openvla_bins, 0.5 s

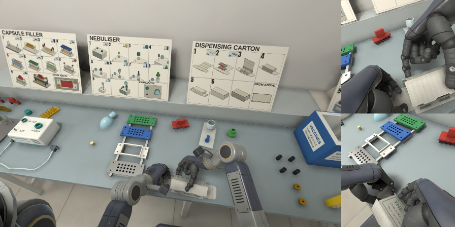R 47 260 639, -45 88 18, -37 -36 85, 48, tips 16 3 124, 14 89 125, 6 43 74, -10 40 66, -21 39 59. L -12 281 676, 40 66 64, -19 74 -64, 11, tips 15 -29 124, 16 -65 125, 6 -44 74, -10 -40 66, -21 -39 60. Base. Camera 1512, 0 -65 -76

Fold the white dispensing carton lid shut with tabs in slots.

128 136 130 177 130 133 130 127 127 128 128 130 128 128 128 128 128 128 128 128 128 128 128 128 127 128 128 128 28 128 129 128 128 128 128 128 128 128 128 128 128 128 128 128 128 128 128
